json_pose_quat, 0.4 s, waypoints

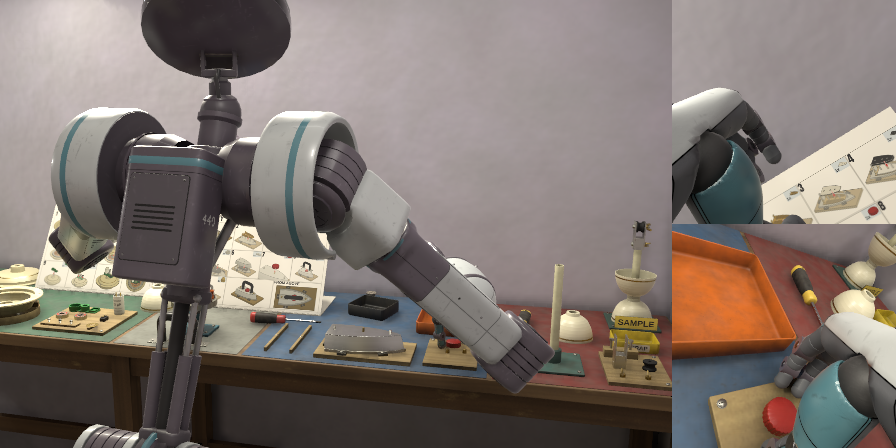R 734 -296 30, 0 0 -100, 80 -60 0, 55, tips 21 20 153, 33 95 155, 9 96 154. L 844 301 343, 36 5 -93, -93 -10 -36, 39, tips 22 -17 145, 22 -99 147, 9 -54 92. Base. Camera -988 -625 677, 92 35 -20, 36 -93 0
{"right": {"position": [0.734, -0.296, 0.030], "rotation": [0.002, 0.894, 0.448, -0.001], "gripper": 0.055, "thumb": [0.021, 0.020, 0.153], "index": [0.033, 0.095, 0.155], "middle": [0.009, 0.096, 0.154]}, "left": {"position": [0.844, 0.301, 0.343], "rotation": [0.139, -0.732, 0.656, -0.121], "gripper": 0.039, "thumb": [0.022, -0.017, 0.145], "index": [0.022, -0.099, 0.147], "middle": [0.009, -0.054, 0.092]}, "base": [0.000, 0.000, 0.000]}

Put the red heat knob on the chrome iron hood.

{"right": {"position": [0.734, -0.296, 0.027], "rotation": [0.001, 0.894, 0.448, -0.003], "gripper": 0.033, "thumb": [0.021, 0.025, 0.153], "index": [0.033, 0.089, 0.155], "middle": [0.009, 0.087, 0.154]}, "left": {"position": [0.845, 0.301, 0.343], "thumb": [0.022, -0.018, 0.146], "index": [0.022, -0.098, 0.147]}}
